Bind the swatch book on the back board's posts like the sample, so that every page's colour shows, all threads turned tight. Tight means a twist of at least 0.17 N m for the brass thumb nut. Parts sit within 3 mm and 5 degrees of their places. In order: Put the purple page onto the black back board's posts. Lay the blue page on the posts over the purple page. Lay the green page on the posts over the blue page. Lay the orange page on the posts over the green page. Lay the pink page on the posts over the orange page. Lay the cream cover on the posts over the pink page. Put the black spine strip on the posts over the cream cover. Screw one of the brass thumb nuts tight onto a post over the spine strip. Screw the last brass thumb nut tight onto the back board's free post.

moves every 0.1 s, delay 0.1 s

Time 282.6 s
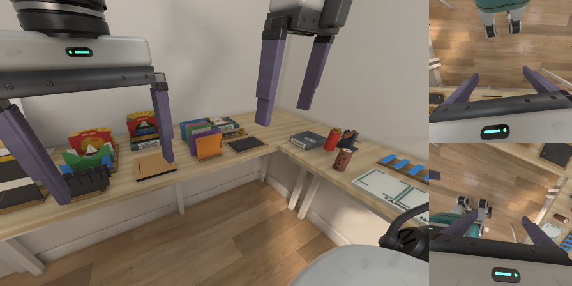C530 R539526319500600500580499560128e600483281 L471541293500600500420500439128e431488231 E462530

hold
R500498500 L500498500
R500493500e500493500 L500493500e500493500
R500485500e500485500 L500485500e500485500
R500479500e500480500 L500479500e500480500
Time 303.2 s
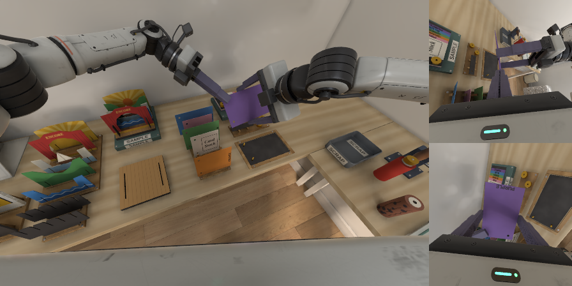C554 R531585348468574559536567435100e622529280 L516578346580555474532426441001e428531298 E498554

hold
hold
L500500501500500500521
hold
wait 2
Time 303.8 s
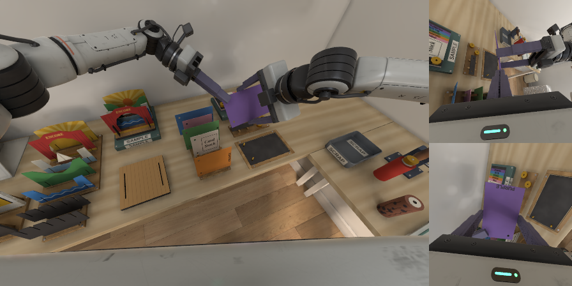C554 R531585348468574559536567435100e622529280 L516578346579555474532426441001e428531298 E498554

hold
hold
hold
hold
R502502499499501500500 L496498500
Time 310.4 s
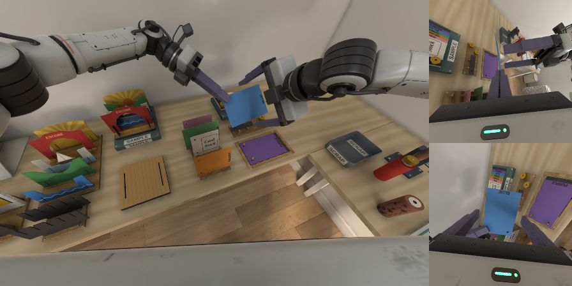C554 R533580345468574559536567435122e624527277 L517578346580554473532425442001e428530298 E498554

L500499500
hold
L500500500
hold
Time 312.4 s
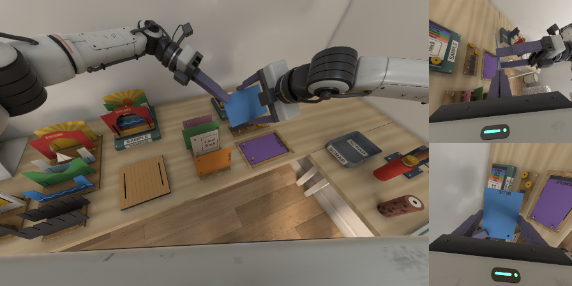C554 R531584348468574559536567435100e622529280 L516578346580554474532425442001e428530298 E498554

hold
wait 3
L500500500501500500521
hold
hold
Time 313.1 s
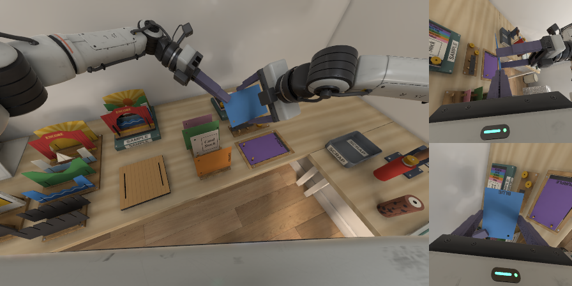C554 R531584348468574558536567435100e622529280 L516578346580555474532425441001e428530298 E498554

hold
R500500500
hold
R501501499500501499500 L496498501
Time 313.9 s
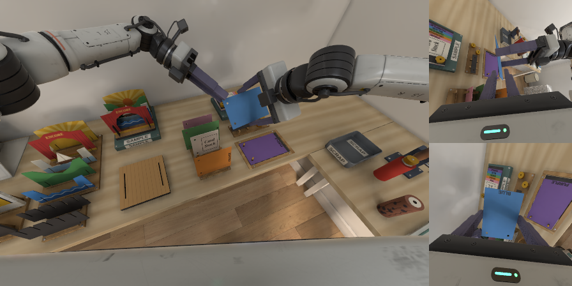C554 R533587347471578555537562431100e621528280 L512576347579556475532427440022e425529297 E498554

R516524488485504492500 L462510488515503507500
R517524487485504491500 L465513486517504508500
R518523487485504491500 L465514485517504508500
R517523487485503491500 L465514486516504508500
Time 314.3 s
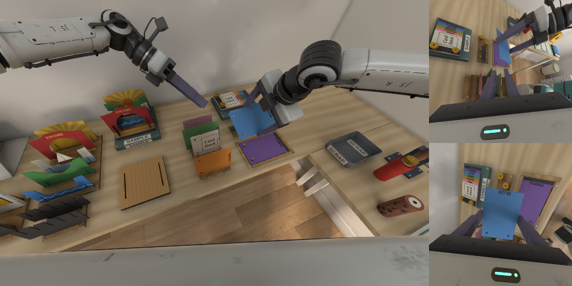C554 R540597342483591538539541418100e618527284 L496580342571569486536447423022e407522289 E498554

R517524487485503491500 L465514486516504508500e470486474
R517524487485504491500 L467515487516504508500e472489473
R517522488485504491500 L470517487516504508500
R514522490488503493500 L481518490512503506500
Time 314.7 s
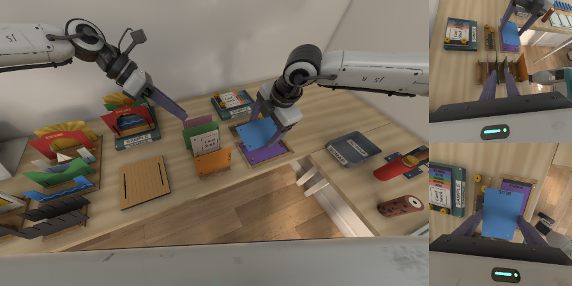C554 R547607336497599516538516409100e613528288 L480586337562578502536473411022e393517278 E498554

R509523493492502496500 L496517496506501503500
R505520496496501498500 L503513500
R502513499 L503507500500501501500
R499505500 L501501500
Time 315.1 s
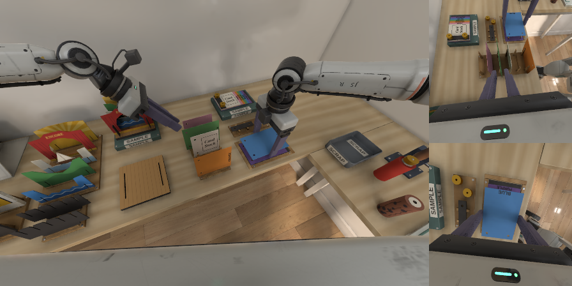C554 R552617333505600502536500407100e609532291 L476593334558581510535486408022e389518274 E498554

R499501500 L500499500500500500500
hold
hold
hold
R500503501 L503504500
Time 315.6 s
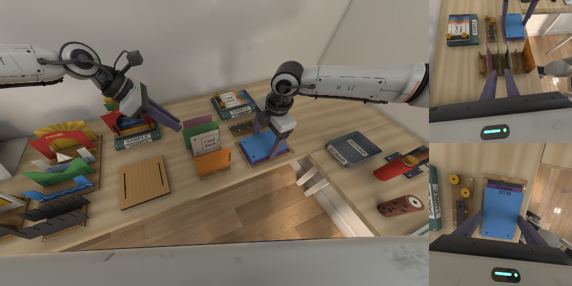C554 R552618333505600502536500407100e609532291 L476594334558581510535486407022e389518274 E498554

R500506501 L507510501
R500508500 L511516502
R500508500 L513519502
R500508500 L511516502
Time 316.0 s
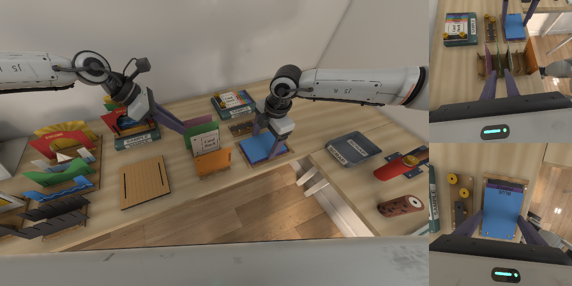C554 R552621333505600502536500407100e608534291 L480599335558581509535486407022e391519276 E498554

R500507500 L508511501
R500506500 L504506500
R500505500 L501502500
hold
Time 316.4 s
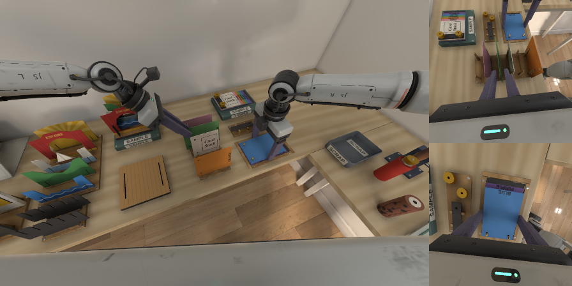C554 R552624333505600502536500407100e608535292 L483603335558581509535486407022e394521280 E498554

hold
R500500500500500500522 L500500501500500500478
hold
L500500500
hold
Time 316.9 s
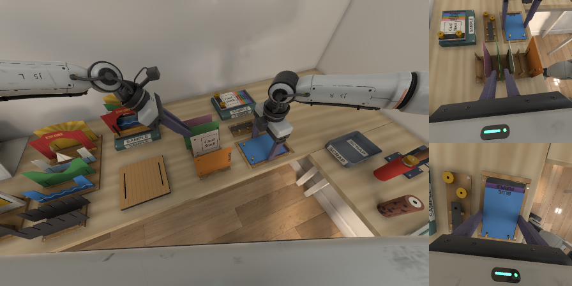C554 R552624333505600502536500407100e608535292 L483603335558581510535486407022e394521280 E498554

hold
hold
hold
hold
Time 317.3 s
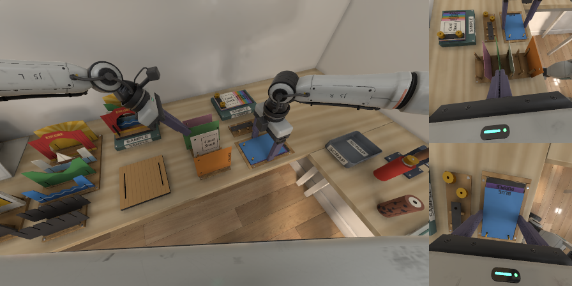C554 R552624333505600502536500407107e608535292 L483603335558581510535486407001e394521280 E498554

hold
hold
L500498500
R500495500502500501500e502494499 L500492501
R499488501504499502500 L499484502
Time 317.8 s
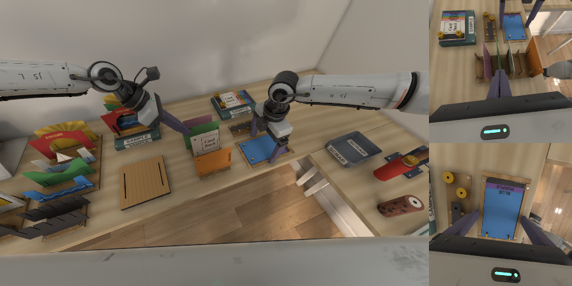C554 R552624333505600502536500407122e608535292 L483603335558581510535486407001e394521280 E498554

R496477502506498503500 L500471505498500499500
R493469504509498505500 L502459508496499498500e504485499
R489465505512498507500 L504451510494499497500
R486465506513497508500 L507451510492498496500
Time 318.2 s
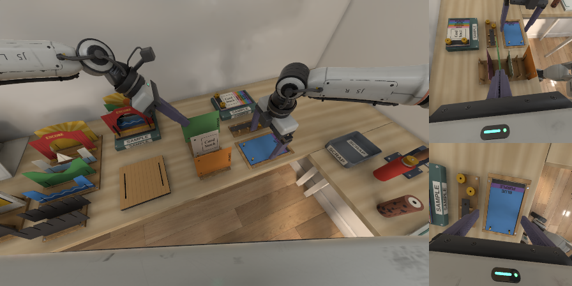C554 R550615334500599512538511408122e613531288 L483591337559580508535483408001e394517279 E498554

R484465507513496507500 L510465507488497495500
R484465507513497507500 L512482504484497493500
R484465507513497508500 L513495501483497492500
R484466507513497508500e511493489 L514500499484497492500
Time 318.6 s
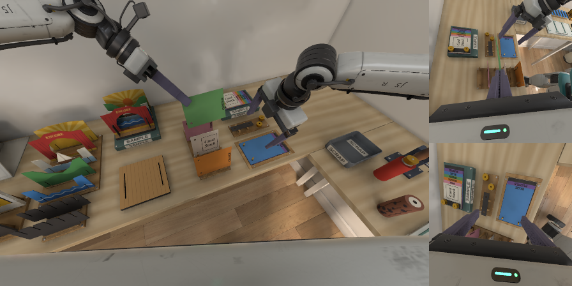C554 R543599337488594532539534415122e618527283 L487575341565576496537464414001e400515283 E498554

R484469508514497508500e509493490 L514502499484496492500
R485473510513497508500 L515503500484496492500
R488479512512497507500 L525504504485497493500
R490485512511497506500 L537504508487497494500
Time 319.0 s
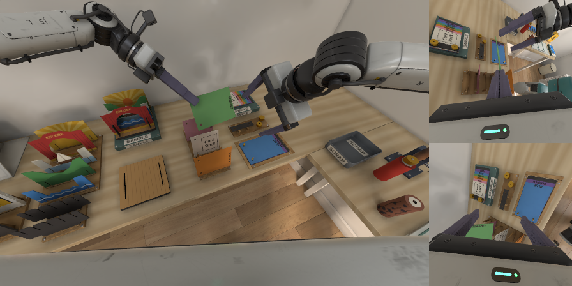C554 R537585341476583549538555426122e622524279 L493575340574565481535439428001e406522288 E498554

R493492509508498505500 L543505511491498496500
R496496506505499503500 L543505513495498497500
R498498503 L534504511497498498500e533508512
L521503507498499499500e522504506
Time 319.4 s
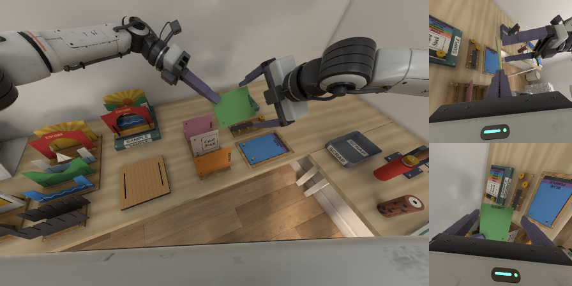C554 R533581345468575559536567434122e624526277 L511577345579556474532427440001e422529296 E498554

R500500500 L509502503e511500503
Le501500500
L500499501
hold
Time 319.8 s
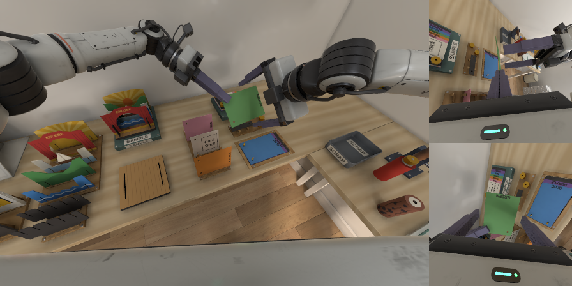C554 R533581345468574559536567435122e624526277 L517578346579555474532426441001e428530298 E498554

hold
hold
hold
R498504503
R496507507
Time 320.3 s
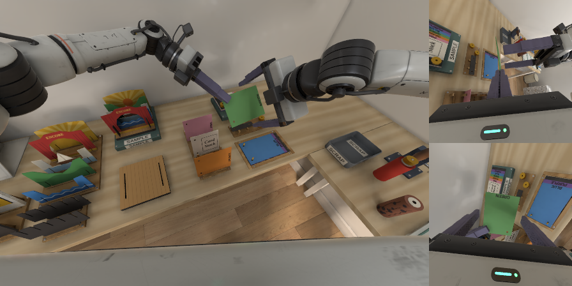C554 R533581345468574559536567435122e624526277 L517578346579555474532426441001e428530298 E498554

R495509508
R496508507
R498505504
hold
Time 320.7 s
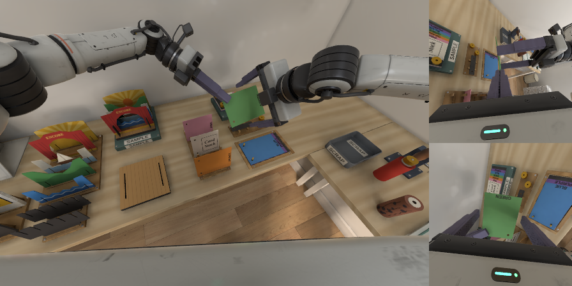C554 R532584348468574559536567435122e622528280 L517578346579555474532426441001e428530298 E498554

hold
R500500500500500501475
hold
hold
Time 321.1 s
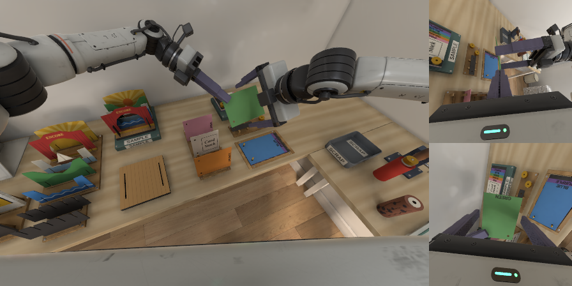C554 R531585348468574559535567435122e622528280 L517578346579555474532426441001e428530298 E498554

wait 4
R500500500500500500497
hold
hold
L500500500500500500521
hold
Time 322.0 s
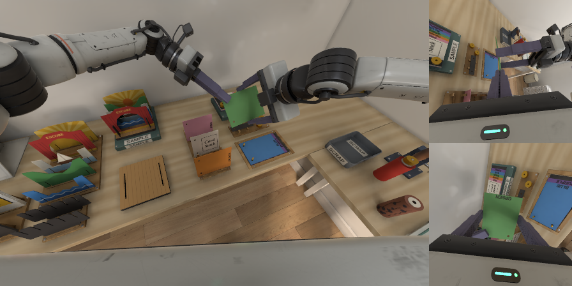C554 R531585348468574559535567435100e622528280 L517578346579555474532426441001e428530298 E498554

hold
hold
hold
hold
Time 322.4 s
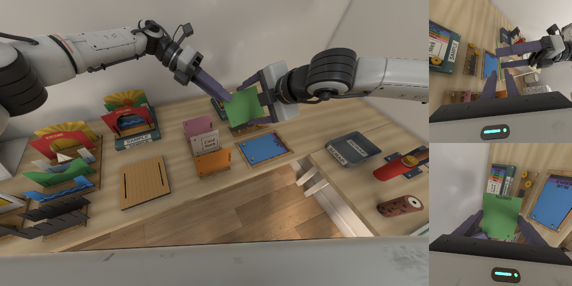C554 R531585348468574559535567435100e622528280 L517578346579555474532426441022e428530298 E498554

R501501499499500499500 L496498501
R503504497497500498500 L490494502
R507510495494501496500 L481494496504501502500
R512517492490503494500 L474499483509502504500
R515522489487504492500 L471505471513503506500
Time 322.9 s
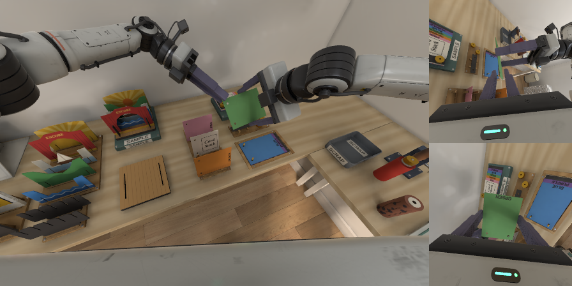C554 R533587347470578555537563431100e621528280 L512577346579556475533428439022e424528297 E498554

R516524488485504492500 L473510463516503507500
R517524488484503491500 L475513460517504508500e456476470
R518524487484503491500 L476514459516505508500e464477470
R517523487485504491500 L477514459516504508500
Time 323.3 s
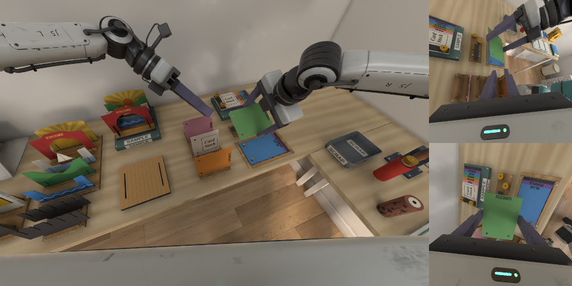C554 R540597342483591538539541418100e618527284 L500580332571569487537448423022e402519286 E498554

R517523487485504491500 L477514459516504509500
R517523487485503491500 L479515460516505509500
R517522487485503492500e487502510 L482518462515505508500e480490473
R514522489488503493500e488503509 L490519471511503505500e486501483
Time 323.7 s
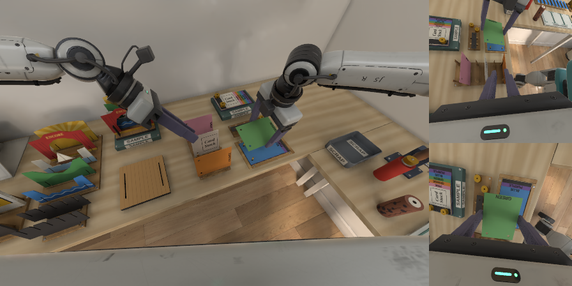C554 R548607336497599516538515409100e613528288 L490586315562579503537474411022e390510272 E498554

R508523494493502495500 L500517485505502503500e496508499
R504520497496501497500 L505512496502501502500e502510507
R502513500 L504506499500501501500e502505505
R501506500
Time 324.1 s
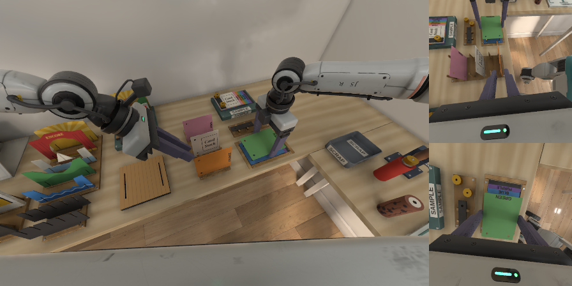C554 R552617333506600502536500407100e608531291 L488593307558581510535486407022e386512268 E498554

hold
hold
hold
R499502500 L503505501
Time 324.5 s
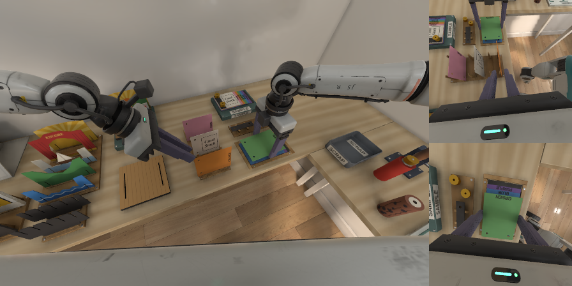C554 R552618333506600502536500407100e608531291 L488594306558581509535486407022e386512269 E498554

R499505500 L506510501
R500508500 L510515502
R500508500 L513518502
R500508500 L511516502e508509513
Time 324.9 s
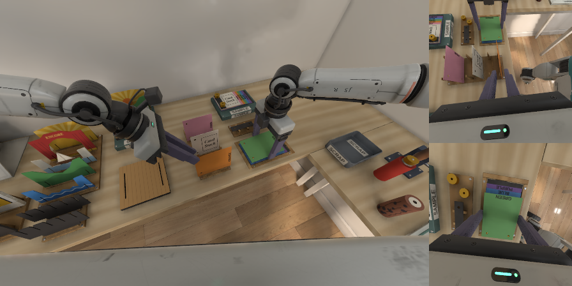C554 R552621333506600502536500407100e608532292 L492599307558581509535486407022e389513273 E498554

R500508500 L508512501e505511509
R500506500 L504506501e501507504
R500503500 Le500502501
R500501500
